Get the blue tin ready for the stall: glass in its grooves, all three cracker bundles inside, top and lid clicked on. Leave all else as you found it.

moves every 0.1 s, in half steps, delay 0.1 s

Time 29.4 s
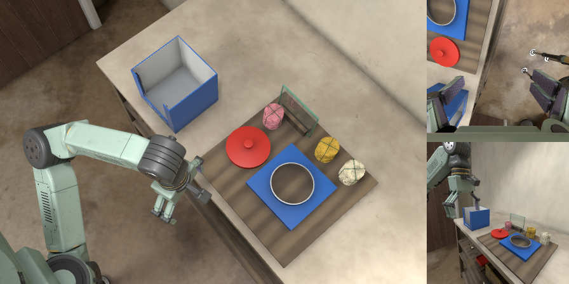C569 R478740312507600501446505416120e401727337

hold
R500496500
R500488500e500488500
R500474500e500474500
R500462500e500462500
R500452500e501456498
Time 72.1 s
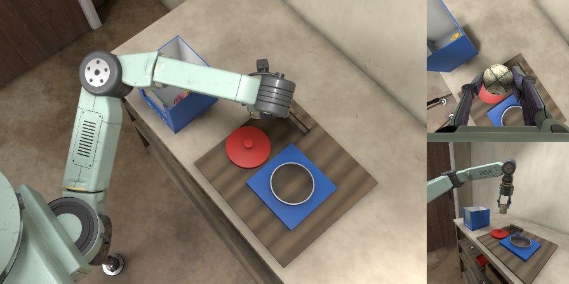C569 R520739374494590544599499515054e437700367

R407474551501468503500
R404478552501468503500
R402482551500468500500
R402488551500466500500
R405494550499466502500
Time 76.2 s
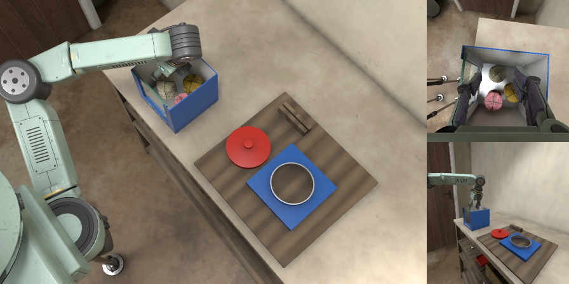C569 R461752404469590532569498572062e392704364

R563466442509534500500
R567480440511534501500
R566486442511534501500
R565488443509534500496e535494507
R565492443507536499500
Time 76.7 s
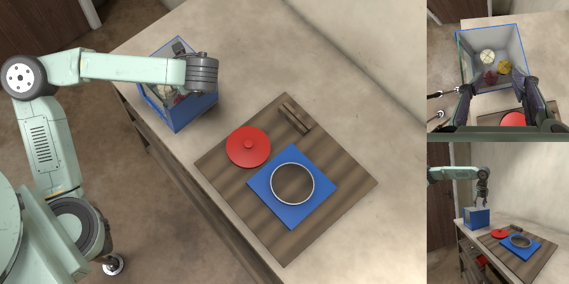C569 R478744388480586548588494547059e399697363

R565494443509536500497
R562496444509534500500
R560500443509534500500
R559506447509536500500
R560508448509536500495
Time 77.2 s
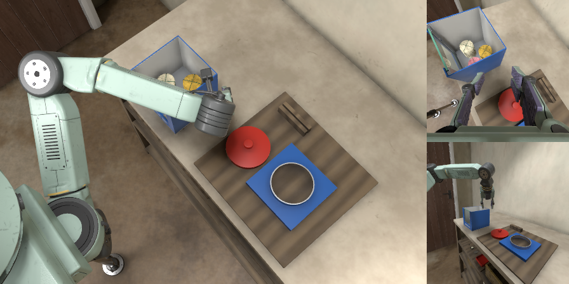C569 R494743375496582558598492519054e409695364

R558510449507534499500e542512510
R558514449507536499497e547536522
R554520451509536500500e546536519
R553524453510534498500
R554530451510536498497
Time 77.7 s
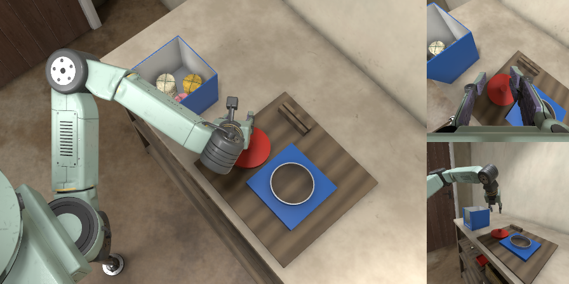C569 R511747360518576563598492482048e421699368

R550532454509534500495
R548538455509536500500
R548542455507536499500e535534511
R547548457507538499500e534542513
R546552458509536500496
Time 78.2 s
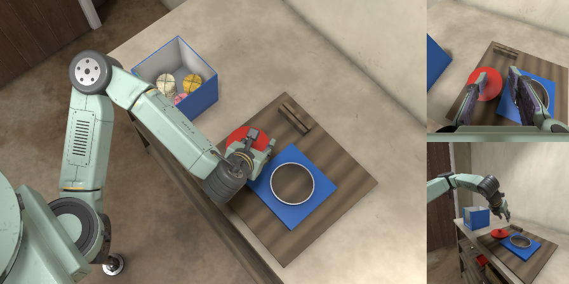C569 R524757347538571560587495451043e432703369

R541556463510534498500
R535554466507530499500
R525544477504522500500
R516530486504514500500
R506516492503508499500
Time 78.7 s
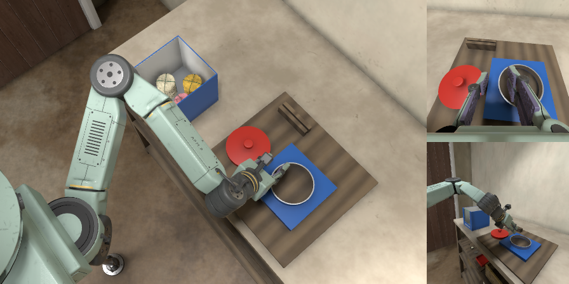C569 R533769339552567553572499431039e440710370

hold
hold
hold
R506518505499500502495
R512538511499500502485
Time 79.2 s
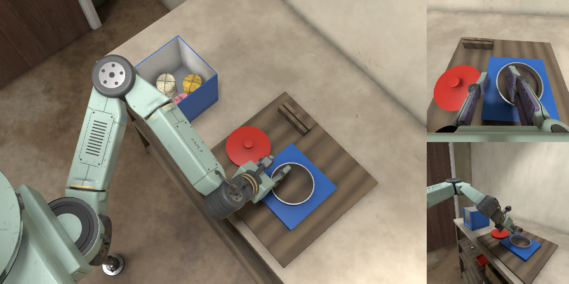C569 R534771338554566552570499428039e441711371

R517546515
R515542514500500500484
R511536510
R507528508
R504514505
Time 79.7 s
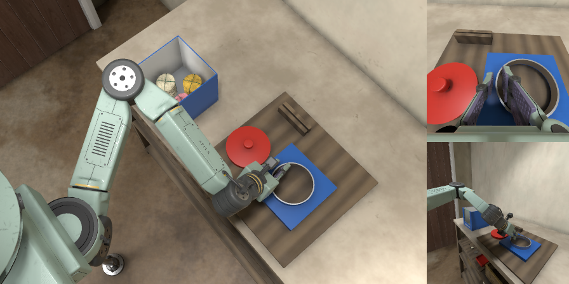C569 R538782342553567552570500428018e444717372

hold
hold
R500500500500500500483
hold
hold
hold
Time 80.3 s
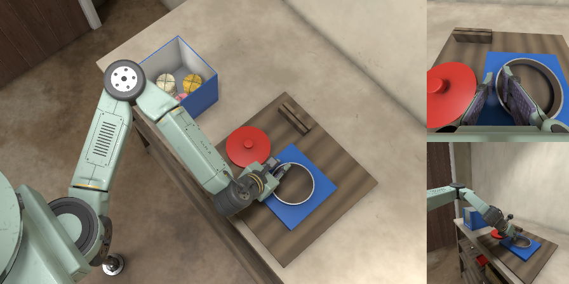C569 R538783342553567552570500429014e444719372

hold
hold
R500498500
R500486500
R499468502
